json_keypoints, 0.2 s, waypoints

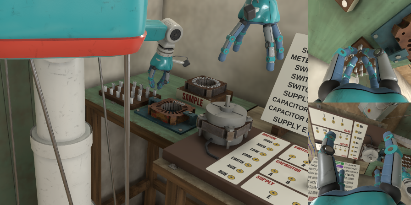R 419 -6 322, 0 0 -100, 0 100 0, 126, tips 0 -73 123, 72 0 123, 0 72 123, -72 0 123. L 368 509 63, -12 17 -98, 49 -84 -21, 18, tips 0 16 123, 16 0 123, 0 -16 123, -16 0 123. Base. Camera -24 -689 534, 28 87 -40, 96 -28 6
{"right": {"points": [419.3, -6.0, 441.7, 418.9, -79.0, 321.7, 419.2, 67.1, 321.8], "thumb": [0.0, -72.6, 123.2], "index": [72.4, 0.0, 123.3], "middle": [0.0, 72.4, 123.3], "ring": [-72.4, 0.0, 123.3]}, "left": {"points": [382.1, 488.3, 180.1, 377.2, 493.1, 58.8, 358.2, 525.5, 66.9], "thumb": [0.0, 16.0, 123.4], "index": [16.0, 0.0, 123.2], "middle": [0.0, -15.8, 123.1], "ring": [-16.1, 0.0, 123.4]}, "base": [0.0, 0.0, 0.000]}

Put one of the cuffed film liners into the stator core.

{"right": {"points": [419.3, -6.0, 441.7, 418.8, -79.0, 321.7, 419.2, 67.1, 321.7]}, "left": {"points": [378.4, 489.1, 166.3, 376.0, 494.7, 44.9, 357.0, 527.4, 53.0], "thumb": [0.0, 16.1, 123.4], "index": [15.8, 0.0, 123.6], "middle": [0.0, -16.1, 123.3], "ring": [-15.8, 0.0, 123.6]}, "base": [0.1, 0.0, -0.001]}
